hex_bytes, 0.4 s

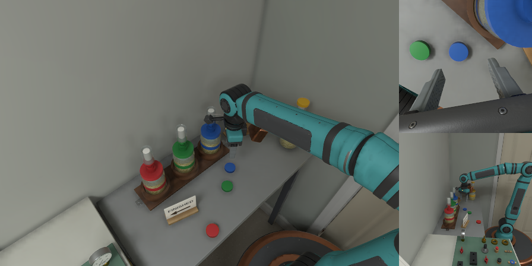R 102 703 577, 0 100 0, -6 0 100, 63. Camera 1595, -1 73 68, 100 2 0

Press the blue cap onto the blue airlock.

7ED78DA6C8008008006C9
